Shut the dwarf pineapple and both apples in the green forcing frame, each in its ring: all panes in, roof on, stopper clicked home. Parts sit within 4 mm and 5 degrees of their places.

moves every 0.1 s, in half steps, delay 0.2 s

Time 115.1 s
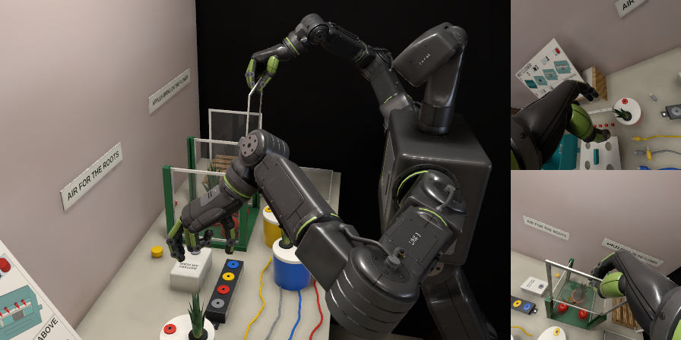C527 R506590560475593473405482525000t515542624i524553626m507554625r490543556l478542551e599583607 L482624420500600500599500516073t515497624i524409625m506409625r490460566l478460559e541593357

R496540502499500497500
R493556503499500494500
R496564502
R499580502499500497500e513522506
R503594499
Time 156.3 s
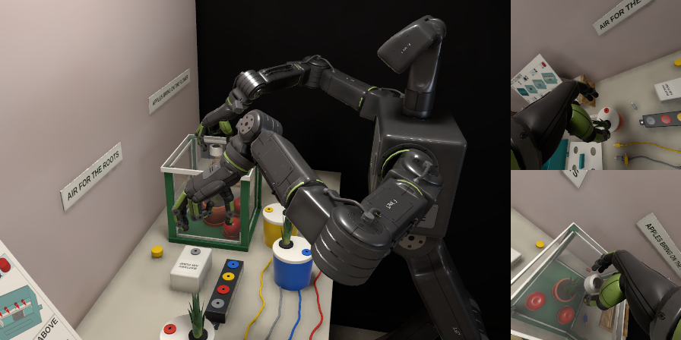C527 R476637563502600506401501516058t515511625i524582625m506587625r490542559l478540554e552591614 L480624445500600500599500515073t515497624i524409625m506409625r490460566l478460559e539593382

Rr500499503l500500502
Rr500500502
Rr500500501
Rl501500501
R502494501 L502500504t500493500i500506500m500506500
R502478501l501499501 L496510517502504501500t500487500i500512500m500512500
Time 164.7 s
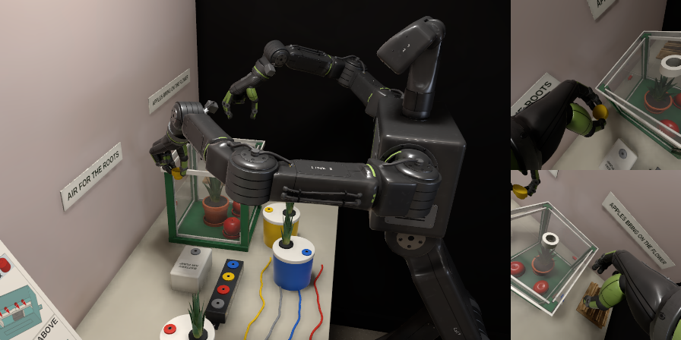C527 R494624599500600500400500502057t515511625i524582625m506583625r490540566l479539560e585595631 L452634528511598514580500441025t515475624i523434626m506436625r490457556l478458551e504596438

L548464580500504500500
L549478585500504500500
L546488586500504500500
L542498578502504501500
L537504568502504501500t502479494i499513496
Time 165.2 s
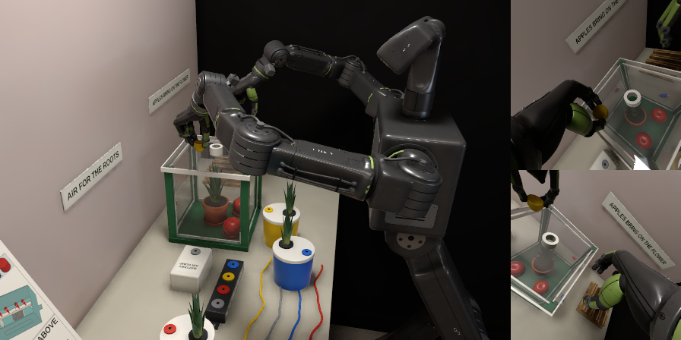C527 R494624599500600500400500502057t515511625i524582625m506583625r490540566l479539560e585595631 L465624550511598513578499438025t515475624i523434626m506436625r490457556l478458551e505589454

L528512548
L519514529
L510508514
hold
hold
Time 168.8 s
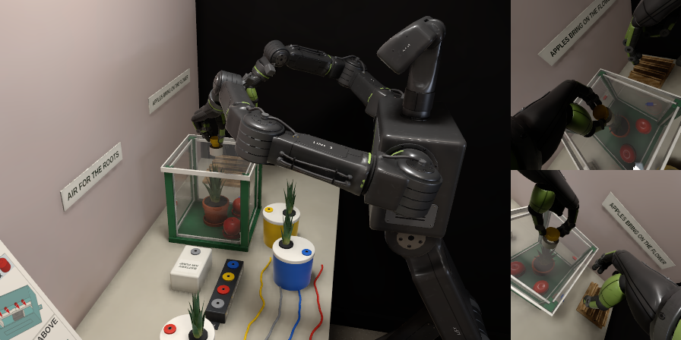C527 R494623599500600500400500502057t515511625i524582625m506583625r490540566l479539560e585595631 L474628565511598514577500436026t515476624i523434626m507436626r490457556l478458551e507590469

L503496495507500493500
hold
hold
hold
hold
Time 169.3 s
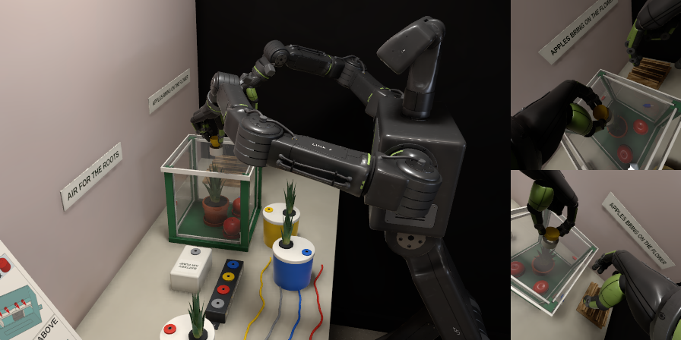C527 R494624599500600500400500502057t515511625i524582625m506583625r490540566l479539560e585595631 L474628565515598517577499436026t516476624i523434626m507436626r490457556l478458551e507591467

hold
hold
L502498497
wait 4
L504498498
hold
hold
hold
L502502497
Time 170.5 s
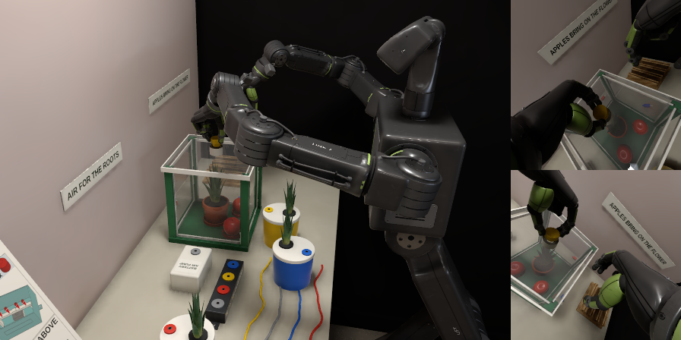C527 R494624599500600500400500502057t515511625i524582625m506583625r490540566l479539560e585595631 L474628565515598517577499436026t516476624i523434626m507436626r490457556l478458551e507591467

L502504497
L501506496
L501506496
L502504497
hold
hold
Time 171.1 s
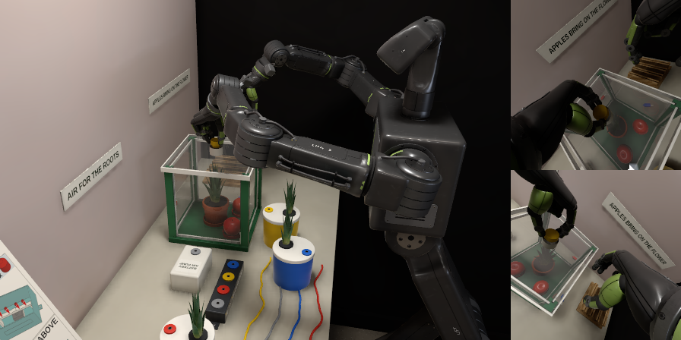C527 R494624599500600500400500502057t515511625i524582625m506583625r490540566l479539560e585595631 L474630565515598517577499436026t516476624i523434626m507436626r490457556l478458551e507591467

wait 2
L502500497t502478493i498514495m499507497l500500501
L502502497t502471491i498517494m499510496
L502504497t502471490
L502504497t503470490i498519493m500512495l501500500
L502508497
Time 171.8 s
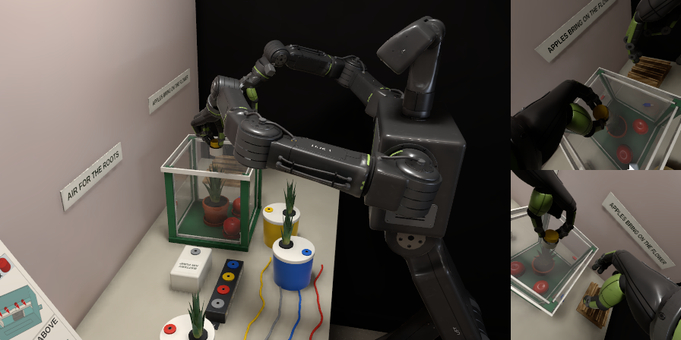C527 R494624599500600500400500502057t515511625i524582625m506583625r490540566l479539560e585595631 L474631565515598517577499436025t515475624i524434625m506436625r490457556l478458551e507592467

L502514497
L503520495t505468488i496519493m499513495
L503526495t506464486i496521492m499515494
L502532497t506460483i495523491m499517493
L502538497t506458481i496522492m499519491
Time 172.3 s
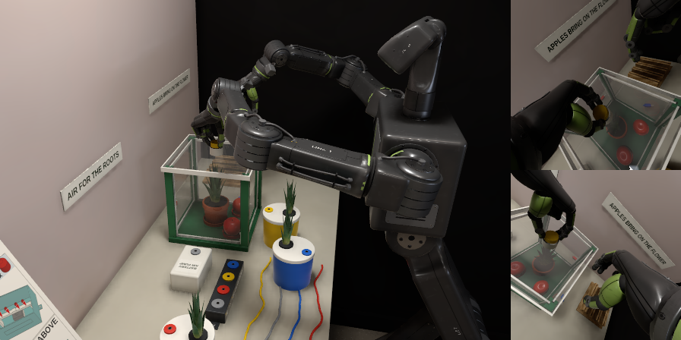C527 R494623599500600500400500502057t515511625i524582625m506583625r490540566l479539560e585595631 L474632565514597518577501436024t514475624i525435625m507436625r490457556l478458551e506593467

L502540497
hold
hold
hold
hold
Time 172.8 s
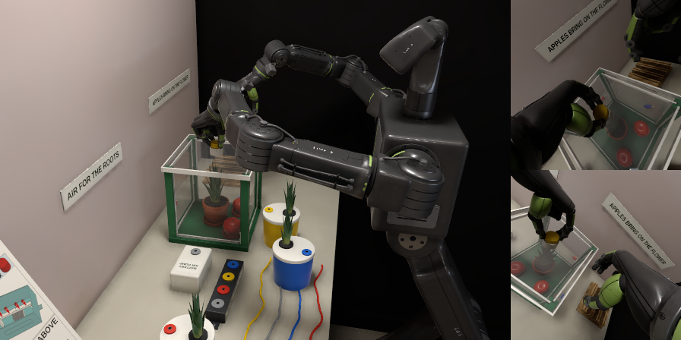C527 R494623599500600500400500502057t515511625i524582625m506583625r490540566l479539560e584595631 L474632565513597519577502436024t515475624i526435625m507436624r490457556l478458551e506593467

hold
L503524495t504463485i495519493m498517493
L503512495t503467488i496517495m498515495
L502504497t503470489i496516495m499514495
L502498494t504472491i497515496m500513496
L503494495t503473492m500512496
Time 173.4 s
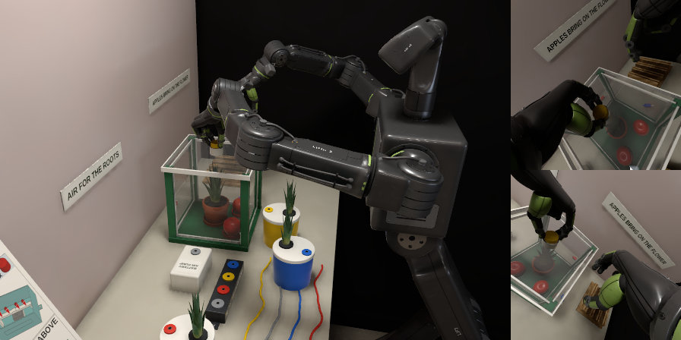C527 R494624599500600500400500502057t515511625i524582625m506583625r490540566l479539560e584595631 L474632566514598517577501436024t514475624i525435626m506436624r490457556l478458551e506593467

L503492495t503475492i498514496
L505490496t502482495i498511497m500508497
L505488496i498510497m500507497
Lt502480495i498511497m500508497
Lt503478494i498512496m499509496
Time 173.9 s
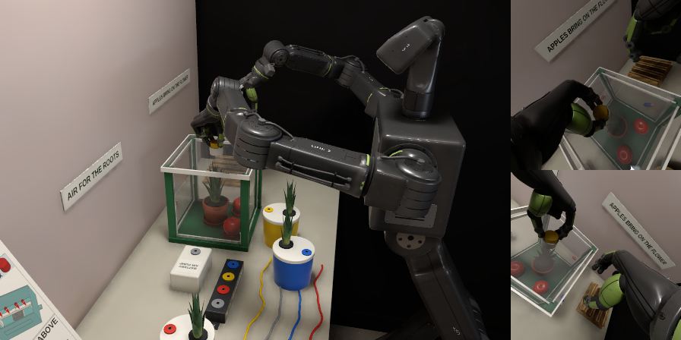C527 R493624599500600500400500502057t515511625i524582625m506583625r490540566l479539560e584595631 L474631565514598517577500436025t514475624i524434626m506436625r490457556l478458551e506592467

Lt503476493i498513496m499510496
hold
Lt503477493
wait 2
L502498497
L502500497
L502502497
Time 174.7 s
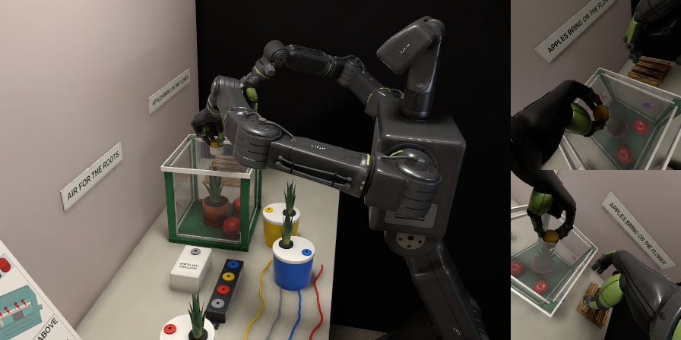C527 R494624599500600500400500502057t515511625i524582625m506583625r490540566l479539560e585595631 L474631565515598517577499436024t514475624i524435626m505437625r490457556l478458551e507592467

L502502497t503482495i498510497m500508497
Lt501494499i499503499m500503499
Lt500501500i500499500m500499500
Lt500503500i500497500m500496500
Lt500505500i500495500m500494500
Lt501511499i500487499m500486500r500502503l501502502
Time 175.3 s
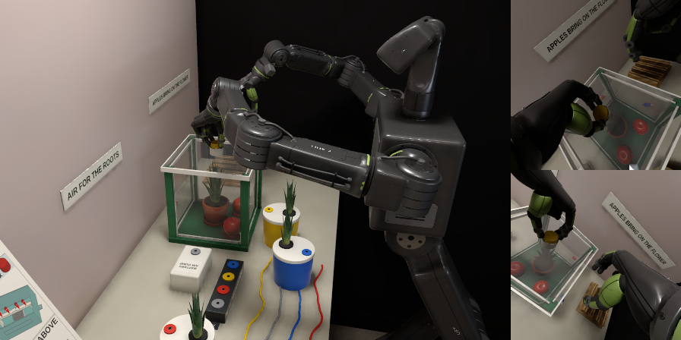C527 R494624599500600500400500502057t515511625i524582625m506583625r490540566l479539560e585595631 L474632565514598517577500436027t514477625i524433626m505436625r490457556l478458551e506592467

Lt501507499i499490499m500489500r500501503l501503503
Lt501503500i499494500m501493500r500502507l500502505
Lr500500504
Li500501500r500501503
Lr500500502l501500502
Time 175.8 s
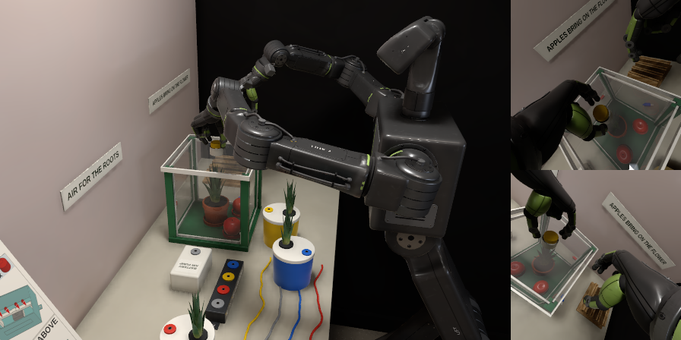C527 R494624599500600500400500502057t515511625i524582625m506583625r490540566l479539560e585595631 L474632565515598517577499436048t514485624i524422626m506423625r490459561l479461555e506592467

Lt500499500r500500502
Lr500500502l500500502
Lr500500502l500500502
hold
L502496497r500501501
L502480497
L502460494
L507450478
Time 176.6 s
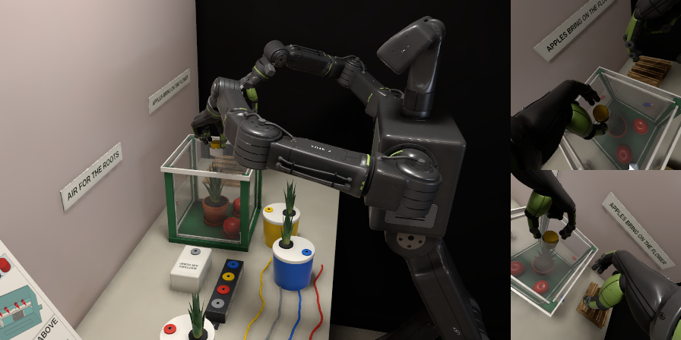C527 R494624599500600500400500502057t515511625i524582625m506583625r490540566l479539560e585595631 L474631565515598517577499436046t515484625i524423625m506423625r490460566l479461559e506592467

L515452459
L521464432
L525476411
L528484403e496486408
L529486406499500497500
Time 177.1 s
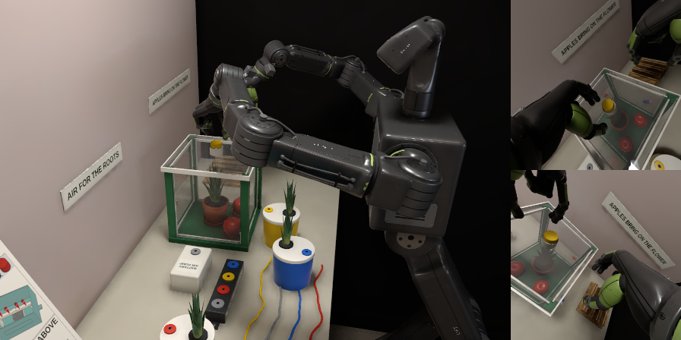C527 R494624599500600499400500502057t515511625i524582625m506583625r490540566l479539560e585595631 L477621555514598517577500436046t515484625i524423625m506423625r490460566l479461559e506587458

L527488415
L524490427
L519490446
L514490461
L507494478
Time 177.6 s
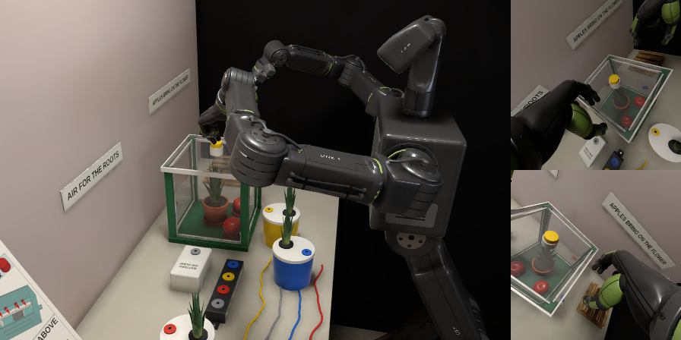C527 R494624599500600500400500502057t515511625i524582625m506583625r490540566l479539560e585595631 L484617533515597517577500436046t515484625i524423625m506423625r490460566l479461559e507584435

hold
hold
hold
hold
hold
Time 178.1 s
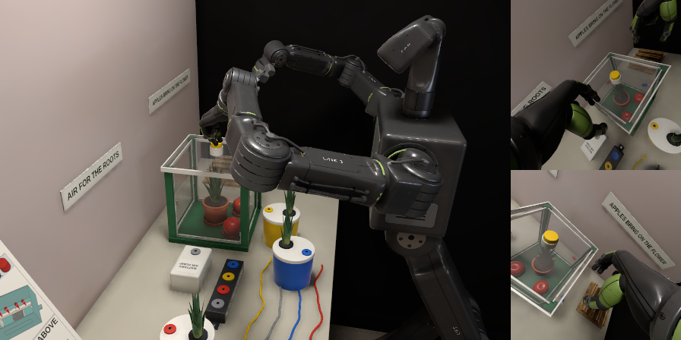C527 R494624599500600500400500502057t515511625i524582625m506583625r490540566l479539560e585595631 L485617529515597517577499436046t515484625i524423625m506423625r490460566l479461559e508584430

hold
hold
hold
hold
hold
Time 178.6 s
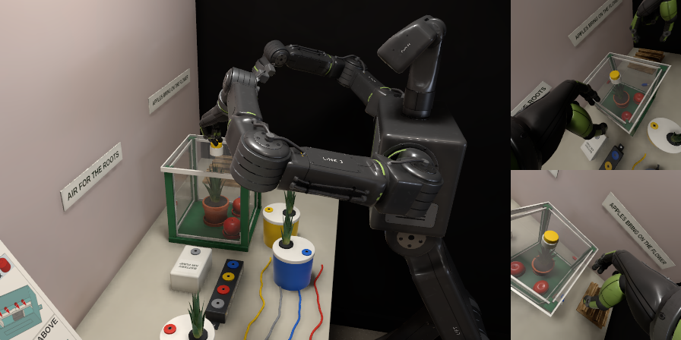C527 R494624599500600500400500502057t515511625i524582625m506583625r490540566l479539560e585595631 L485617529515597517577499436046t515484625i524423625m506423625r490460566l479461559e508584430

hold
